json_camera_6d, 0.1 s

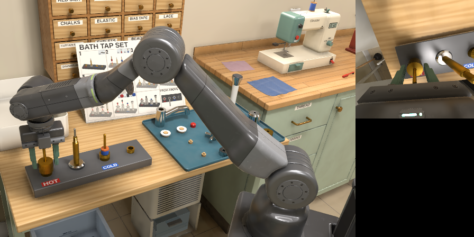R -382 125 1063, -9 86 51, 90 -15 41, 48. Camera 760, 9 -86 -51
{"arm": {"position": [-0.382, 0.125, 1.063], "rotation": [-0.426, -0.494, 0.758, 0.900, -0.145, 0.411], "gripper": 0.048}}

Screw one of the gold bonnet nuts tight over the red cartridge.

{"arm": {"position": [-0.382, 0.125, 1.063], "rotation": [-0.771, -0.383, 0.508, 0.630, -0.345, 0.696], "gripper": 0.048}}
